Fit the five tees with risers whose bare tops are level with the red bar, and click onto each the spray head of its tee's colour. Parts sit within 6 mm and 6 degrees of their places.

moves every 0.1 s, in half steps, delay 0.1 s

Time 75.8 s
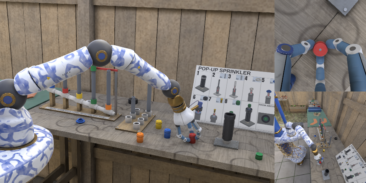C517 R563636553544588517490524403026t500479646i518511646m482510646e467545519

R500484500500500503500i466479472
R496466502499498504500t500528483i467478473
R477448510499496502500t500527484
R457440520500494500500
R432440529500492500500
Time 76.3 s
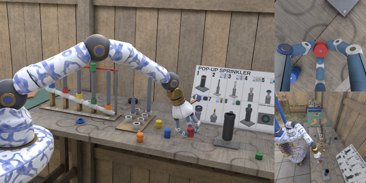C517 R560628555543589517491523403024t500481645i517511645m482510646e464540519

R418448535499492502500
R410454539499490502500
R407458539499486502500e442436496
R405460538500486503500e443442492
R405462541500486503500e441450495
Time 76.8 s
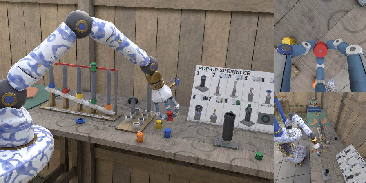C517 R536614565541589521502523403024t500481645i517511645m482510646e449520520

R404466542499484502500
R405466541500482500500
R405466541500482503500i467477473m535481473
R403468541500482503500
R401468543499480502500
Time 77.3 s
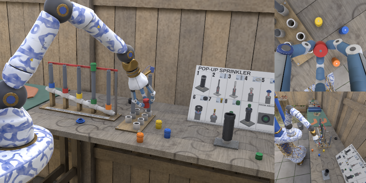C517 R512606575538589527515523404024t500481645i517511645m482510646e432508518

R404468542499480502500
R406470544500480503500
R406470544500480503500
R407470542500480500500
R406470544500480500500
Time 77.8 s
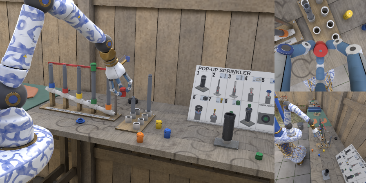C517 R482596588531589534535523409024t500481645i517511645m482510646e416501516

R406470544499480502500
R406470544499480502500
R406472544500480503500
R407472545502480501500i467476473m535482472
R406470546500482500500
